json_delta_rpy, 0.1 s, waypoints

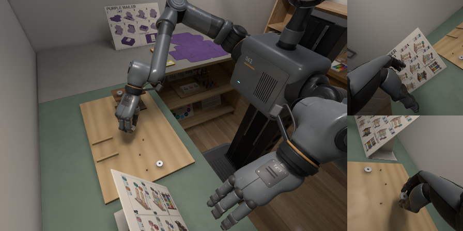R 622 -102 109, 0 -1 -100, 78 63 0, 17, tips 17 30 123, 25 65 124, 6 62 124, -13 40 59. L 498 322 269, 0 0 -100, -100 0 0, 96, tips 17 13 122, 29 -106 123, 6 -107 125, -18 -107 121. Base. Camera 707 388 660, -34 -62 -71, -90 44 5

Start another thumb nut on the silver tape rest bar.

{"right": {"position": {"x": -17.5, "y": -40.7, "z": 17.9}, "rotation": {"roll": 0.2, "pitch": 0.4, "yaw": 21.0}, "grip": 0.03, "thumb": {"thumb_x": 1.0, "thumb_y": 9.9, "thumb_z": -2.8}, "index": {"index_x": -0.4, "index_y": -5.7, "index_z": -1.6}, "middle": {"middle_x": 0.0, "middle_y": -6.3, "middle_z": -2.8}, "ring": {"ring_x": 0.0, "ring_y": 1.4, "ring_z": -1.4}}, "left": {"position": {"x": 0.4, "y": 0.2, "z": -0.2}, "rotation": {"roll": 0.1, "pitch": 0.0, "yaw": 0.0}}, "base": {"forward": 0.3, "left": 0.0, "turn_left": 0.0}}
